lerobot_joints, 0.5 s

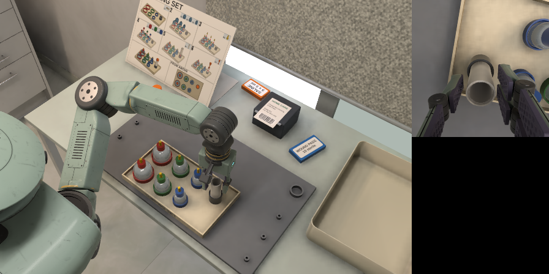R joints -36 112 69 115 61 99 84, 569 -184 105, 0 0 -100, -18 98 0, 41. Torso joints 598. Base. Camera 59 -514 1044, 52 37 -77, 59 -81 0
{"j1.pos": -35.7, "j2.pos": 111.7, "j3.pos": 68.8, "j4.pos": 115.4, "j5.pos": 61.2, "j6.pos": 98.6, "j7.pos": 83.8, "grip.pos": 34, "t1.pos": 597.8, "forward.pos": 0.0, "left.pos": 0.0, "turn_left.pos": 0.0}

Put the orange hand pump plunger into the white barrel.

{"j1.pos": -36.1, "j2.pos": 113.2, "j3.pos": 66.1, "j4.pos": 112.5, "j5.pos": 59.1, "j6.pos": 101.3, "j7.pos": 85.3, "grip.pos": 34, "t1.pos": 597.9, "forward.pos": 0.1, "left.pos": 0.0, "turn_left.pos": 0.0}
